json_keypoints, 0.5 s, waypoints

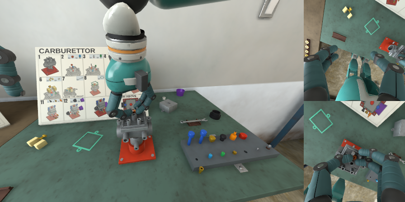R 425 2 125, 26 3 -97, 52 -85 11, 8, tips 0 -12 131, 12 17 135, -12 9 130. L 370 235 221, 1 0 -100, 34 -94 0, 80, tips 0 49 146, 12 -48 146, -12 -48 146. Base. Head -9 29. Camera 198 -14 281, 87 -13 -48, -15 -99 0
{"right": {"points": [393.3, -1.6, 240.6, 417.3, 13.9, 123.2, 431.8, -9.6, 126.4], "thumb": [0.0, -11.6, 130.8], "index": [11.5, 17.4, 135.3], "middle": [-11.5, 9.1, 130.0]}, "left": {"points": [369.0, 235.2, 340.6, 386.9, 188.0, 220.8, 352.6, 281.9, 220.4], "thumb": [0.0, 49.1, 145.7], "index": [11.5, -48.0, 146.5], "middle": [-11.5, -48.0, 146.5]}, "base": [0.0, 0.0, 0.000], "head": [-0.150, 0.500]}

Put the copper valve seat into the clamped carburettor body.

{"right": {"points": [393.3, -1.9, 240.3, 415.9, 15.8, 122.6, 433.1, -12.1, 126.4], "thumb": [0.0, -14.7, 130.9], "index": [11.5, 21.4, 134.7], "middle": [-11.5, 12.2, 130.2]}, "left": {"points": [369.0, 235.1, 340.6, 387.0, 187.6, 220.8, 352.5, 282.1, 220.4], "thumb": [0.0, 49.4, 145.7], "index": [11.5, -47.7, 146.3], "middle": [-11.5, -47.7, 146.3]}, "base": [0.0, -0.2, 0.000], "head": [-0.147, 0.499]}
